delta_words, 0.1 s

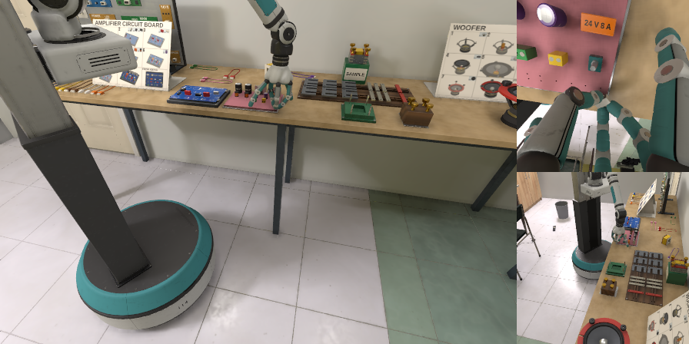R 67 426 948, -7 100 -7, 52 -3 -85, 11, tips 0 -13 146, 98 -32 141, 8 11 146, -8 11 146, -97 -32 140. Base. Camera 1239, 0 63 78, 100 1 0

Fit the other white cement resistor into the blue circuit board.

R away 1 tipaway 0 close 11t500505498i499500500m500496499r500496499l500500500
